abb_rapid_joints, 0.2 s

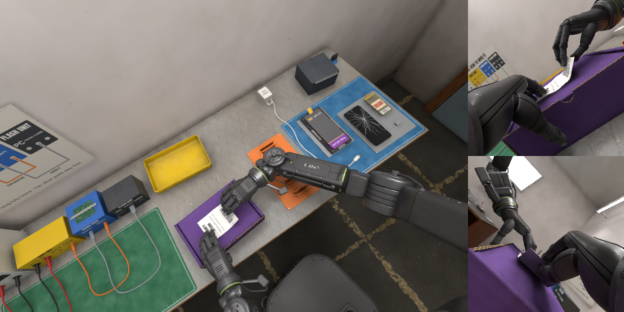R joints 32 15 -40 57 -54 66 69, 509 21 101, 10 78 -61, -7 62 78, 0, tips 14 34 103, 17 43 105, 4 43 105, -10 38 102, -23 41 92. L joints 10 40 -57 111 -38 -45 87, 464 106 60, 49 -19 -85, -86 8 -51, 77, tips 12 4 105, 17 -84 105, 3 -86 105, -10 -84 102, -23 -84 88. Torso joints 831. Base. Camera 341 44 808, 37 -20 -91, -67 -73 -11
T_ROB_R: MoveAbsJ [31.7,14.8,-39.8,56.6,-53.7,65.5,69.0], vmax, fine, tool0;
T_ROB_R: g_MoveTo 0.0;
T_ROB_R: Set_thumb [13.6,34.3,103.2];
T_ROB_R: Set_index [17.2,43.4,104.8];
T_ROB_R: Set_middle [4.3,43.1,104.8];
T_ROB_R: Set_ring [-10.1,38.4,102.0];
T_ROB_R: Set_little [-23.1,41.4,92.1];
T_ROB_L: MoveAbsJ [9.6,40.0,-56.8,110.7,-37.8,-44.7,87.2], vmax, fine, tool0;
T_ROB_L: g_MoveTo 77.0;
T_ROB_L: Set_thumb [12.4,4.4,105.0];
T_ROB_L: Set_index [17.3,-83.9,105.2];
T_ROB_L: Set_middle [3.4,-86.4,104.5];
T_ROB_L: Set_ring [-10.3,-83.9,101.5];
T_ROB_L: Set_little [-23.3,-84.0,87.9];
Set_torso [831.3];
Set_base [0.0,0.0,0.0];

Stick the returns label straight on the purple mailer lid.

T_ROB_R: MoveAbsJ [31.8,14.7,-39.8,56.5,-53.7,65.5,69.0], vmax, fine, tool0;
T_ROB_R: Set_thumb [13.6,32.8,103.2];
T_ROB_R: Set_index [18.8,44.8,104.7];
T_ROB_R: Set_middle [4.3,43.8,104.5];
T_ROB_R: Set_ring [-9.9,39.7,101.7];
T_ROB_R: Set_little [-23.1,44.0,92.1];
T_ROB_L: MoveAbsJ [10.0,40.1,-57.0,110.4,-36.6,-44.5,86.8], vmax, fine, tool0;
T_ROB_L: g_MoveTo 73.7;
T_ROB_L: Set_thumb [12.3,4.5,105.0];
T_ROB_L: Set_index [17.0,-83.3,105.3];
T_ROB_L: Set_middle [3.3,-80.4,105.5];
T_ROB_L: Set_ring [-10.3,-83.6,101.5];
T_ROB_L: Set_little [-23.3,-84.2,88.1];
Set_base [0.0,0.1,0.0];
